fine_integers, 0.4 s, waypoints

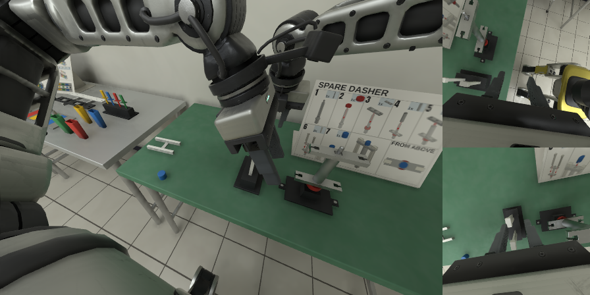R 512 44 220, 26 1 -97, 7 -100 1, 35. L 294 18 275, 2 -50 -86, -100 -4 0, 48. Base. Head 24 43. Camera 116 34 456, 67 29 -68, 40 -92 0
51165,4359,21972,31115,1070,4066,3461,29393,1806,27463,19624,-18951,5289,4778,0,0,0,4131,7489

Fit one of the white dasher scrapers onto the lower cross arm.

51448,6222,21464,31095,589,4095,3461,29434,1777,27445,19616,-18949,5289,4778,-2,3,3,4104,7494
